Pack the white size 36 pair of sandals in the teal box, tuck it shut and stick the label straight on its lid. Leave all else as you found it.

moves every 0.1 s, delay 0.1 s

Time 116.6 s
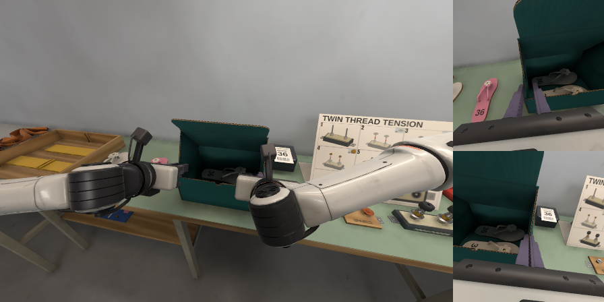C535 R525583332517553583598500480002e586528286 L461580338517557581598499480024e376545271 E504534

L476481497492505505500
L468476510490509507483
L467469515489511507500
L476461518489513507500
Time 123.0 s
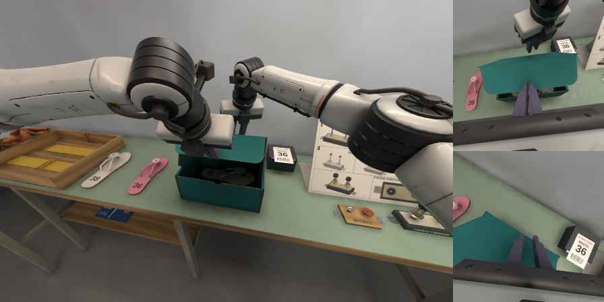C535 R505577375493593536598500520024e554524291 L489562330512579560598500480004e406518290 E504534

hold
hold
hold
R499502498 L500501500
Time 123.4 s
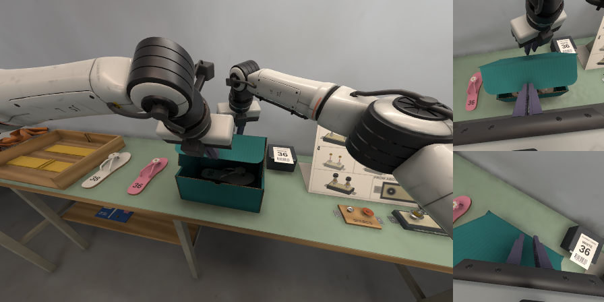C535 R504578375493593536598500520024e553525291 L489562330512579560598500480004e406518290 E504534

R499504497501501500500 L500501499499501500500
R500504497502501501500 L500505500500501500500
L500509501502501500500
R500504497502500500500 L500515502503500499500
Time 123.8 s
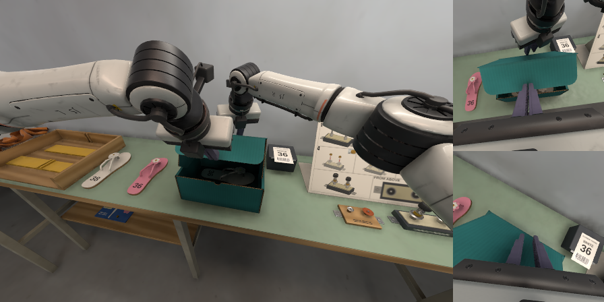C535 R503579374492592539598500519024e557525291 L488564330513579560598500479004e405519290 E504534

R499504497503500500500 L500518502504500499500
R500505497 L501519503505500499500
R499505497 L501518504506500499500
R499506497 L501518505506500499500
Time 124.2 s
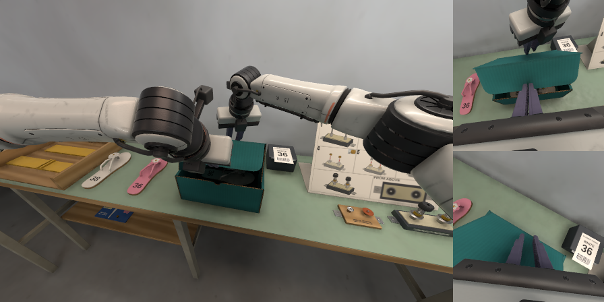C535 R503579373492590542598500519024e560525291 L489571331514574566598500479004e404524291 E504534

R499506496 L501517506505500499500
R500506497 L501515507504500499500
R500506497 L501512507504500499500e500506501
L501507505e499501500
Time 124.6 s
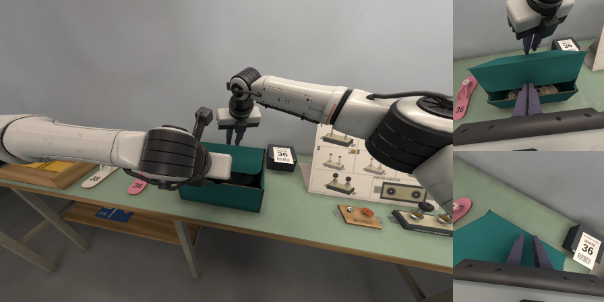C535 R503580373492590543598500519024e561525291 L489577333515569571598500479004e404528292 E504534

R499506497
hold
hold
R499507496e499498500 L500501501
R499509495 L500503500501500500500
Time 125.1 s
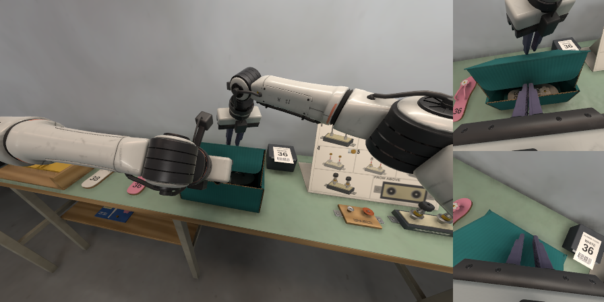C535 R503580373492590543598500519024e561524291 L489578334515568572598500479004e404528292 E504534

R499509495 L499507499
R499509496 L499512499501500500500
R499509496 L499513499
R499510495 L500512499
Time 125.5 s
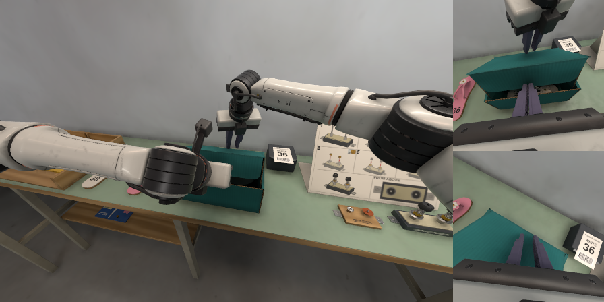C535 R503581372492590543598500519024e562525291 L489582333516567572598500479004e404531293 E504534

R499510495 L500508498
R499510496 L499503497
R499509496 L499499496
R499510496 L499499497
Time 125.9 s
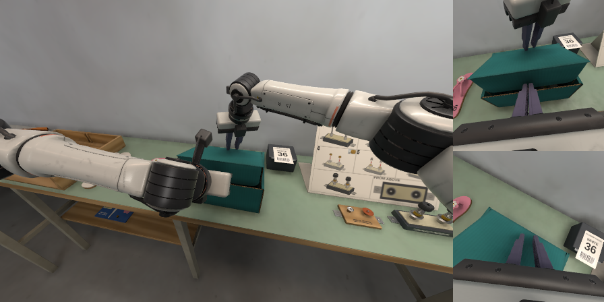C535 R503583371492590543598500519024e563525291 L489585331516567572598500479004e404532293 E504534

R499510496 L499499499
R499509497 L498498499
R499509497 L493494491
R498510498 L485488484
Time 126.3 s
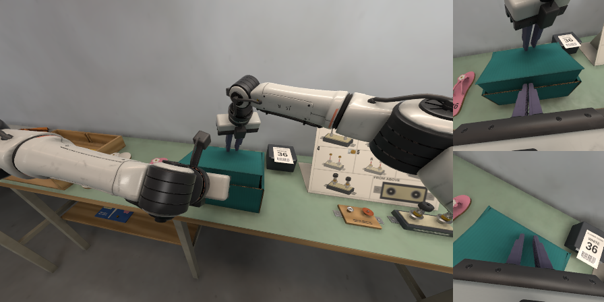C535 R503584371492590543598500519024e563525291 L488585329516567572598500479004e404532293 E504534

R498510498 L472483487498504502500
R498509499 L460479496495508504500
R498510499 L455479503492512505500
R498509500 L456480509491514506500e451495451
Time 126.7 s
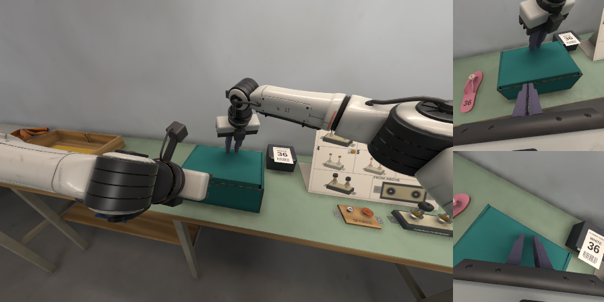C535 R503586371492590542598500519023e563526291 L474577325519571568596503471004e383529278 E504534

R498509500 L462482521491514505500
R498509501 L471486533492515505500
L482493543492516505500
L491499549493515504520
